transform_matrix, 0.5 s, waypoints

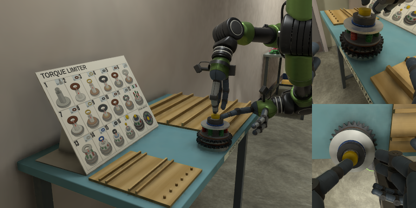R 300 197 126, 0 0 -100, 3 -100 0, 32, tips 0 -25 145, 12 24 147, -12 24 147. L 243 128 63, 53 81 -26, 84 -55 0, 126, tips 0 73 146, 12 -72 147, -12 -73 146. Base. Camera 45 1079 392, 46 -85 -28, -88 -47 0
right matrix: 1.000 0.026 0.003 0.300 0.026 -1.000 0.000 0.197 0.003 0.000 -1.000 0.126; gripper: 0.032; thumb: 0.000 -0.025 0.145; index: 0.012 0.024 0.147; middle: -0.012 0.024 0.147
left matrix: 0.141 0.835 0.531 0.243 0.213 -0.550 0.808 0.128 0.967 -0.001 -0.255 0.063; gripper: 0.126; thumb: 0.000 0.073 0.146; index: 0.012 -0.072 0.147; middle: -0.012 -0.073 0.146
base: 0.000 0.000 0.000

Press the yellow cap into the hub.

right matrix: 1.000 0.027 0.004 0.299 0.027 -1.000 -0.001 0.194 0.003 0.001 -1.000 0.112
left matrix: 0.141 0.835 0.531 0.243 0.214 -0.550 0.808 0.128 0.967 -0.001 -0.256 0.063; thumb: 0.000 0.074 0.146
